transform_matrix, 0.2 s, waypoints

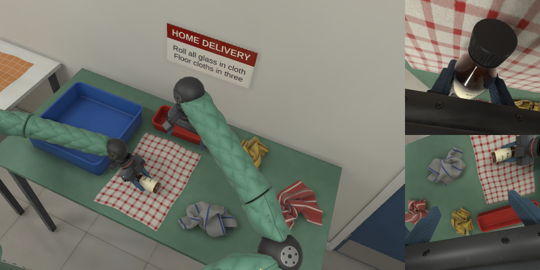R 716 -169 1284, 0 0 -100, 0 100 0, 110. L 689 -2 888, 3 -60 -80, 100 5 0, 49. Camera 115 -472 2140, 58 24 -78, 47 -88 8
right matrix: -1.000 0.000 -0.002 0.716 0.000 1.000 -0.001 -0.169 0.002 -0.001 -1.000 1.284; gripper: 0.110
left matrix: -0.044 0.998 0.033 0.689 0.798 0.055 -0.600 -0.002 -0.600 0.000 -0.800 0.888; gripper: 0.049

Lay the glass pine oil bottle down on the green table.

right matrix: -1.000 0.000 -0.001 0.716 0.000 1.000 -0.002 -0.169 0.001 -0.002 -1.000 1.283
left matrix: -0.044 0.998 0.034 0.689 0.798 0.055 -0.600 -0.001 -0.601 0.001 -0.800 0.879; gripper: 0.044
